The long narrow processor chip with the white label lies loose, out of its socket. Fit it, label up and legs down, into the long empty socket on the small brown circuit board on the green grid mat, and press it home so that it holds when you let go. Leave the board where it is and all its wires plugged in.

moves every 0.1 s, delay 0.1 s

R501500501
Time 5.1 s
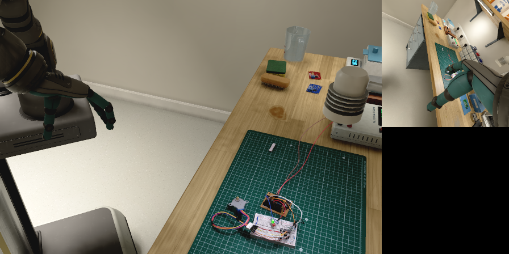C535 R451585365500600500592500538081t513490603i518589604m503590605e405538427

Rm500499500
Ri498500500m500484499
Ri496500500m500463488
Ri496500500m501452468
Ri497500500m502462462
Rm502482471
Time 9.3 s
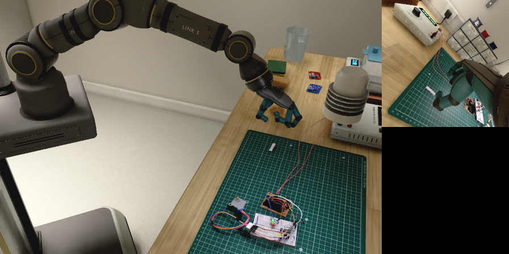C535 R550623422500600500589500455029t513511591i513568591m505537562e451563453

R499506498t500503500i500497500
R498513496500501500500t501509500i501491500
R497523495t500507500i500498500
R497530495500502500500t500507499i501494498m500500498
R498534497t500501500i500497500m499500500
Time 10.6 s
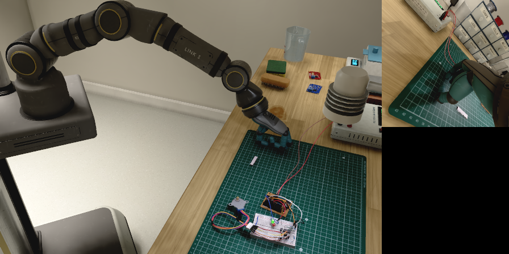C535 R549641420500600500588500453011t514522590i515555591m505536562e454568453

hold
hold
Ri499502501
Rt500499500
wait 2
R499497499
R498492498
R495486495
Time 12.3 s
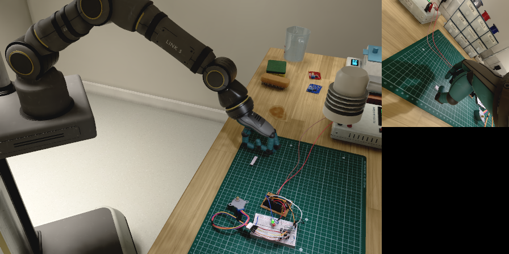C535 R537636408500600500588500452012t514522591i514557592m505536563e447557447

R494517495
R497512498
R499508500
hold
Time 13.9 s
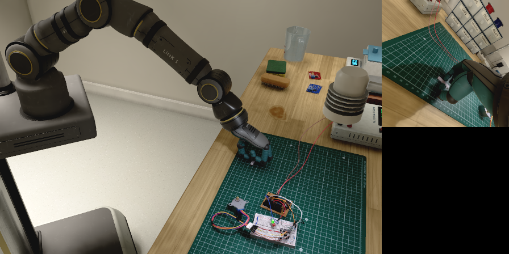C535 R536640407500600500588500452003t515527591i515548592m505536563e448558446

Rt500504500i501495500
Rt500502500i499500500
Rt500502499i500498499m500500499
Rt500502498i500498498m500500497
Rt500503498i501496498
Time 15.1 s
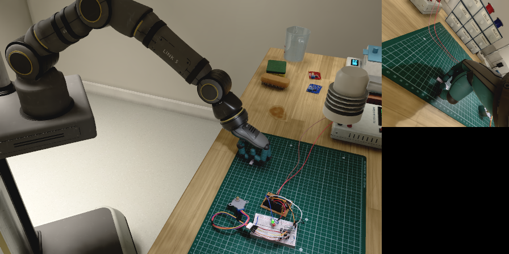C535 R536640407500600500588500453000t515529590i516545592m505537557e447558445

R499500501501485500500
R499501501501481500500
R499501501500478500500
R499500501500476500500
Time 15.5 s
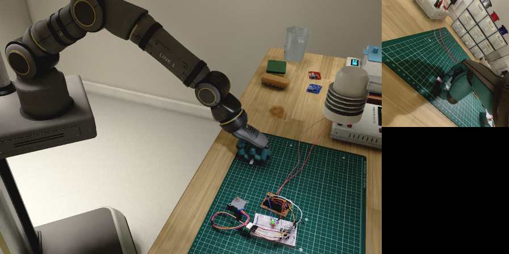C535 R535640407500600500595500468000t515529590i516545592m505537556e444558437

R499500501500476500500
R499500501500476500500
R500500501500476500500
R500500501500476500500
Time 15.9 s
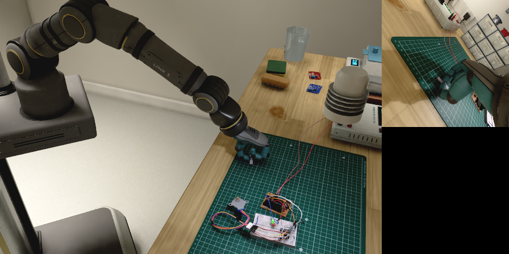C535 R535640407500600500600500494000t515529590i516545592m505537556e441561428

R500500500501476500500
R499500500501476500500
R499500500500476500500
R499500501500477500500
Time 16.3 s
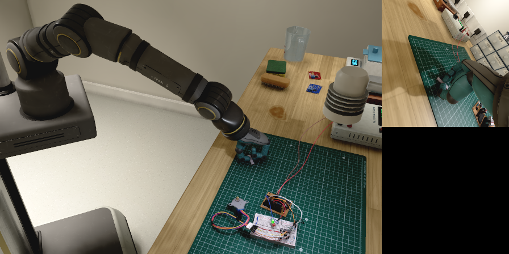C535 R535640407500600500598500521000t515529590i516545592m505537556e440567422

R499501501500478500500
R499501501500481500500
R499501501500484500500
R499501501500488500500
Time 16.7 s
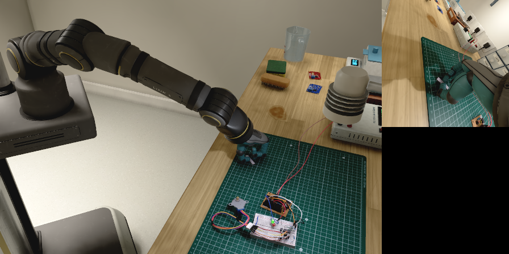C535 R535640408500600500590500543000t515529590i516545592m505537556e442573420

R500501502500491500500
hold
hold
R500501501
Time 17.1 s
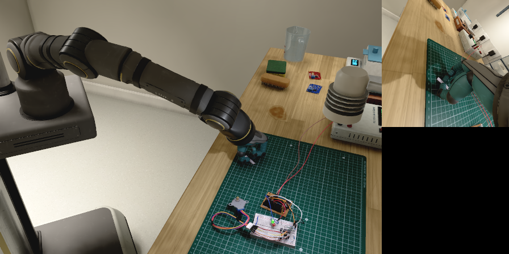C535 R534640408500600500586500552000t515529590i516545592m505537556e443576420

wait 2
Rt500502499
Rt500501500i500499500
Rt500499500i500501500
Rt500498500i500502500
Rt500497500i500503500
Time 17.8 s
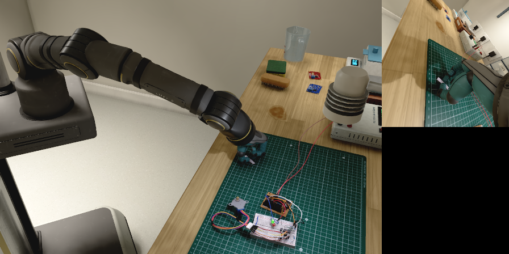C535 R534640408500600500585500552000t515528590i516546592m505537556e443576420

Rt500497500i500503500
Rt500494501i499508500m500500501
Rt499491501i498516500m500500503
Rt499486501i497522499m500500505
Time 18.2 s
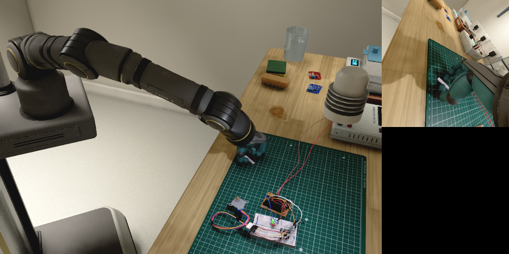C535 R534640408500600500586500552010t515523591i515553591m505537557e443576420

Rt497484501i496522498
Rt498486501i497517498m500500503
Rt498488500i499504500
Rt499491499i500496501m500500501
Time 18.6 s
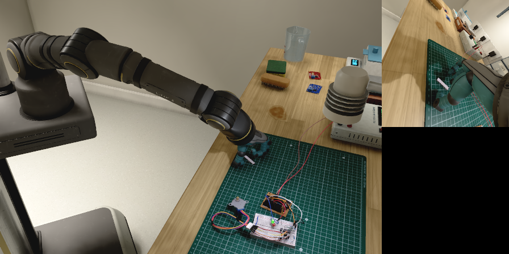C535 R534640408500600500586500552035t512508592i512575590m505537562e443576420

hold
R500501500t501496499i500496501
R500500500t502499500
R500498500t503500500
R500497500500501500500t503502500i500499500
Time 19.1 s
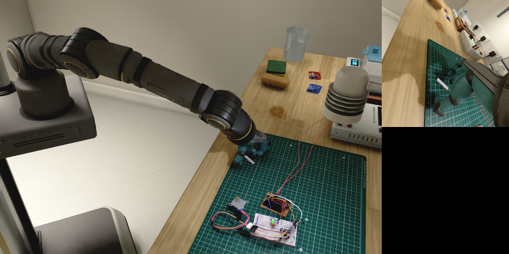C535 R534640408500600499586501552037t512503591i513569591m505537562e443576420

R500495500500503500500
R500494500499509500500t499505499
R500494501497515501500t499506499
R500494501496520501500
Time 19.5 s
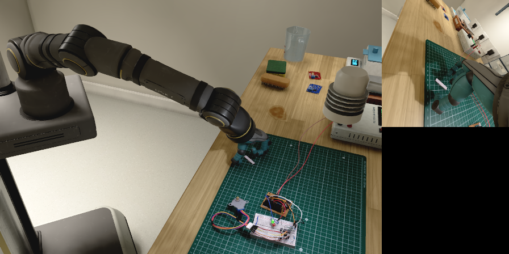C535 R534639408499600499589501545032t513507591i513568591m505537562e442572421

R500495502495522501500
R500495501496523501500
R500496501496524501500
R500496501495524501500
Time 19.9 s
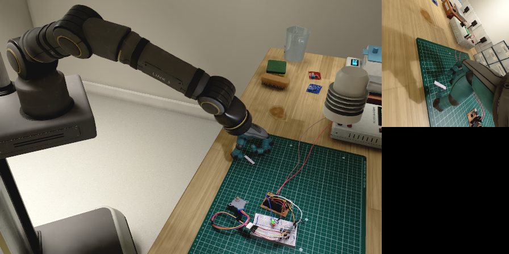C535 R534637408497600494598504522030t513510591i513568591m505537562e441563425

R500496501495524501500
R500496500495523501500
R500496500495523501500
R500496500495523501500
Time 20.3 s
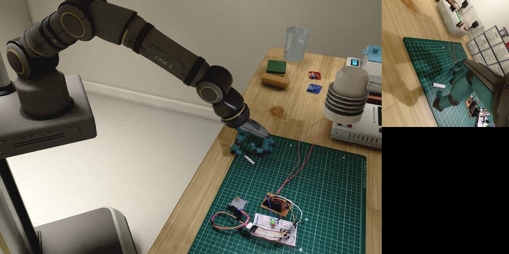C535 R534636408494599491600506495030t513510591i513568591m505537562e442558434

R500496501495524501500
R501495501495524501500
R501496501495524501500
R500496500495524501500
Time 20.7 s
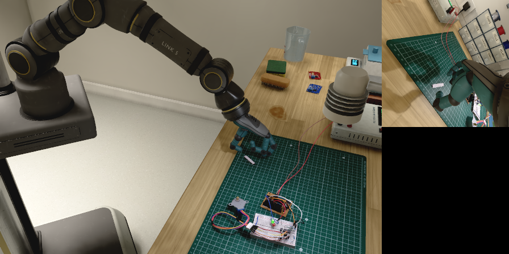C535 R534635408490599488595506469030t513510591i513568591m505537562e446556445

R500496500495524501500
R500496500495524501500
R500496501495524501500
R500496501495524501500
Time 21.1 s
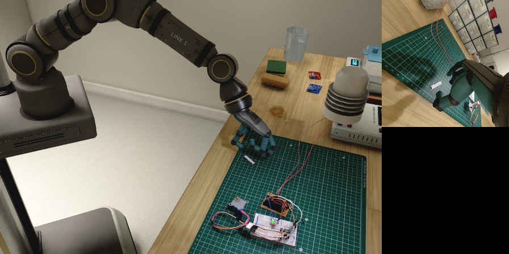C535 R534634408485598486584505445030t513510591i513568591m505537562e449559455

R500496501495524501500
R500496500495523501500
R499496501495522501500
R499496501496520501500
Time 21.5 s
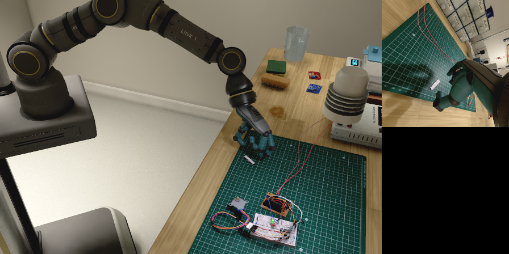C535 R533633408480597485567502426030t513510591i513568591m505537562e453564460

R499497501497517501500
R499498500498513501500
R499498500498510501500
hold
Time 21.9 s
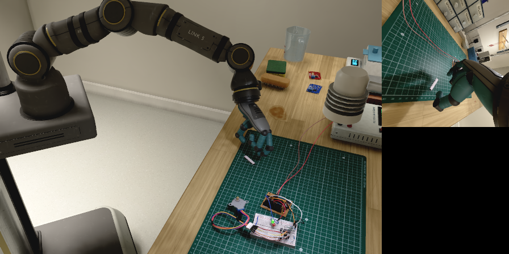C535 R533632408477596486553501415030t513510591i513568591m505537562e455569461

R500499500
hold
hold
hold
R500504499t500503500
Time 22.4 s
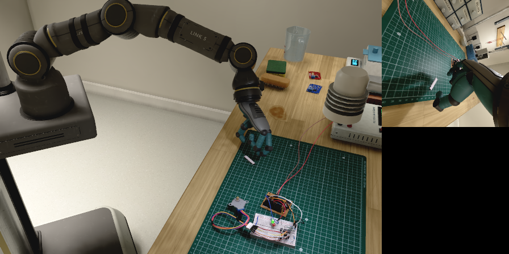C535 R533632408476596486551500414030t513510591i513568591m505537562e455570461

R500510498i501497500m500500499
R500517498500499500500t500502500i500498500m500500501
R500520499t500501500m500500501
R500520500t500503499i500497499m500500498
